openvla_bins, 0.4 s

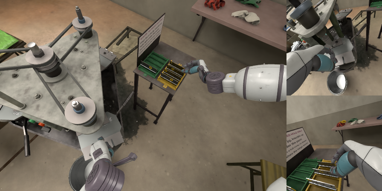R 271 -172 841, -59 -5 80, 57 -73 37, 14, tips 21 41 154, 30 75 155, 6 75 154. L -165 278 611, 1 55 83, 67 61 -42, 0, tips 45 -96 117, 40 -137 149, 7 -50 80. Base. Camera 1461, 8 -47 -88

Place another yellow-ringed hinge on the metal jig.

149 124 134 129 127 127 29 128 128 128 128 128 128 128 128 128 128 128 128 128 128 128 0 128 128 128 128 128 128 128 128 128 128 128 128
